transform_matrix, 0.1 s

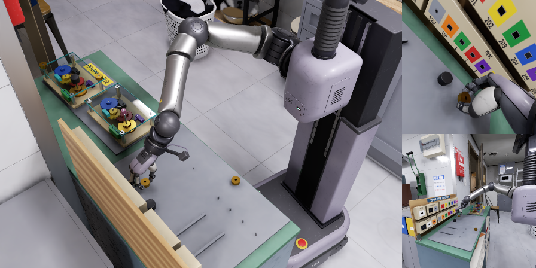R 610 -61 54, 0 0 -100, 100 7 0, 19, tips 13 23 104, 20 53 106, 5 55 105, -9 34 50. Base. Camera 845 648 1054, -35 -58 -74, -85 52 0
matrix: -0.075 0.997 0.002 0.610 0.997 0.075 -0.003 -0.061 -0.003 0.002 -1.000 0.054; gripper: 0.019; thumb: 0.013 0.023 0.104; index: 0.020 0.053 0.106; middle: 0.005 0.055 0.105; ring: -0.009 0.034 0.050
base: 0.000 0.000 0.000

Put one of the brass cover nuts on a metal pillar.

matrix: -0.067 0.998 0.001 0.611 0.998 0.067 -0.001 -0.095 -0.002 0.001 -1.000 0.105; gripper: 0.004; thumb: 0.015 0.042 0.098; index: 0.018 0.043 0.102; middle: 0.004 0.045 0.101; ring: -0.009 0.035 0.048
